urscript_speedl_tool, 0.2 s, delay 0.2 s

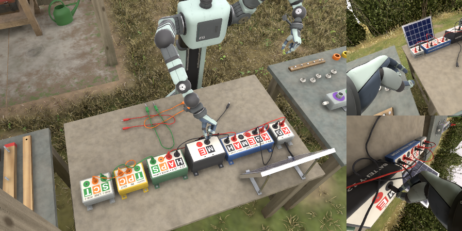R 164 1088 657, -4 70 -71, 96 22 16, 0, tips 12 31 105, 15 45 105, 5 37 53, -8 36 46. L 617 985 1152, -50 84 -22, -41 0 91, 14, tips 13 -21 104, 13 -58 105, 5 -37 62, -8 -34 56. Base. Camera 1238, 0 81 58, 100 0 0

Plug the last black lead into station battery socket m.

speedl(in_tool([-0.001, 0.009, -0.010, -0.03, 0.01, 0.00]), a=5) # right
rq_move(253) # right
set_thumb([0.000, 0.000, 0.000]) # right
set_index([0.000, 0.000, 0.000]) # right
set_middle([0.000, 0.000, 0.000]) # right
set_ring([0.000, 0.000, 0.000]) # right
speedl(in_tool([0.000, 0.000, 0.000, 0.00, 0.00, 0.00]), a=5) # left
rq_move(210) # left
set_thumb([0.000, 0.000, 0.000]) # left
set_index([0.000, 0.000, 0.000]) # left
set_middle([0.000, 0.000, 0.000]) # left
set_ring([0.000, 0.000, 0.000]) # left
set_base([0.000, 0.000, 0.00])
